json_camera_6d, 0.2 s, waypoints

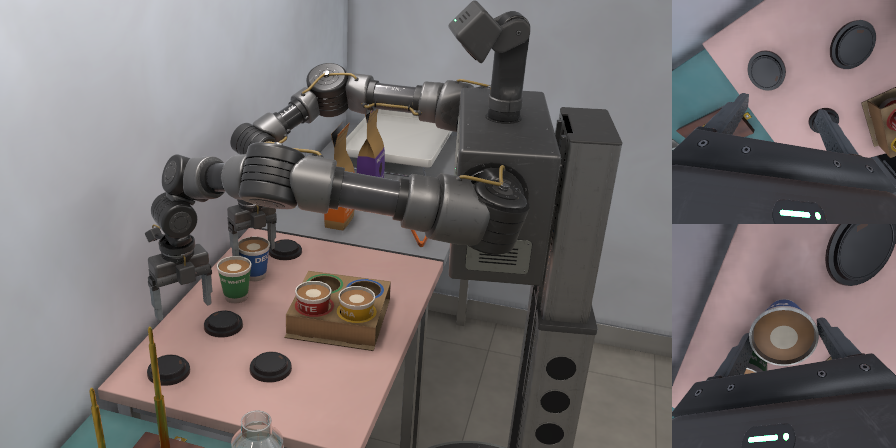R -205 61 1958, 0 88 47, 85 -24 47, 88. L -311 166 1598, -1 88 47, 85 -24 47, 94. Base. Camera 1058, 1 -88 -47
{"right": {"position": [-0.205, 0.061, 1.958], "rotation": [-0.524, -0.399, 0.752, 0.852, -0.241, 0.466], "gripper": 0.088}, "left": {"position": [-0.311, 0.166, 1.598], "rotation": [-0.527, -0.403, 0.749, 0.850, -0.243, 0.467], "gripper": 0.094}, "base": [0.000, 0.000, 0.000]}

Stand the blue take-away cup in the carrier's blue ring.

{"right": {"position": [-0.205, 0.062, 1.959], "rotation": [-0.524, -0.399, 0.753, 0.852, -0.241, 0.465], "gripper": 0.079}, "left": {"position": [-0.311, 0.166, 1.598], "rotation": [-0.527, -0.402, 0.749, 0.850, -0.243, 0.467], "gripper": 0.094}, "base": [0.000, 0.000, 0.000]}
